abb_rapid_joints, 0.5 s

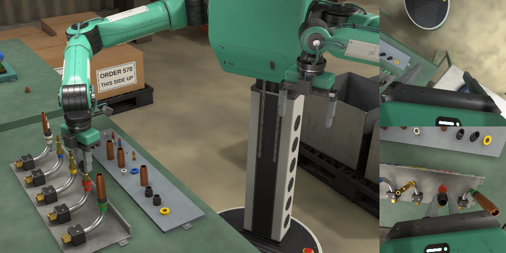R joints 78 38 -86 79 -99 84 -131, 686 -250 152, 1 0 -100, 13 99 0, 24. L joints 90 65 -76 130 99 -100 66, 426 282 331, 0 0 -100, 0 100 0, 110. Torso joints 738. Base. Camera 1501 606 884, -75 -47 -47, -52 85 -1
T_ROB_R: MoveAbsJ [78.0,37.7,-86.2,79.2,-99.1,84.3,-130.9], vmax, fine, tool0;
T_ROB_R: g_MoveTo 23.6;
T_ROB_L: MoveAbsJ [89.8,65.3,-76.3,130.5,98.6,-100.3,66.0], vmax, fine, tool0;
T_ROB_L: g_MoveTo 110.0;
Set_torso [737.9];
Set_base [0.0,0.0,0.0];

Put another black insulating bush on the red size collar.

T_ROB_R: MoveAbsJ [77.1,37.5,-86.5,78.7,-99.6,83.3,-131.1], vmax, fine, tool0;
T_ROB_R: g_MoveTo 0.0;
Set_base [0.0,0.1,0.0];
